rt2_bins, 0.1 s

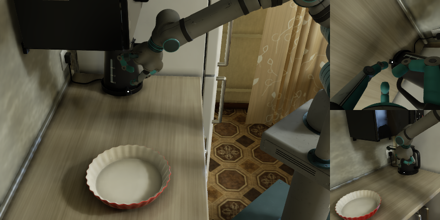R 602 414 134, 44 21 -87, 77 -59 25, 19, tips 0 0 179, 25 15 132, -25 14 132. Camera -380 1152 864, 60 -55 -58, -67 -74 1

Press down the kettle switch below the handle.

0 126 129 129 128 128 128 229 128 128 128 128 128 128 128 128 128
